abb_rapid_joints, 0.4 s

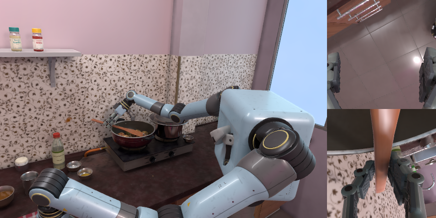R joints 49 39 48 61 -74 -35, 664 -536 224, 62 32 -71, -22 95 23, 19. L joints 48 8 70 22 -112 98, 612 249 202, 10 -25 -96, -99 -8 -8, 104. Torso joints 507. Camera 341 759 782, -1 -95 -32, -100 -1 6
T_ROB_R: MoveAbsJ [48.8,39.3,47.5,61.3,-73.9,-35.2], vmax, fine, tool0;
T_ROB_R: g_MoveTo 18.6;
T_ROB_L: MoveAbsJ [48.4,7.9,70.5,22.2,-112.0,98.0], vmax, fine, tool0;
T_ROB_L: g_MoveTo 104.0;
Set_torso [507.2];

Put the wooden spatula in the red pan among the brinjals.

T_ROB_R: MoveAbsJ [48.6,39.3,47.3,61.4,-73.7,-35.4], vmax, fine, tool0;
T_ROB_R: g_MoveTo 0.0;
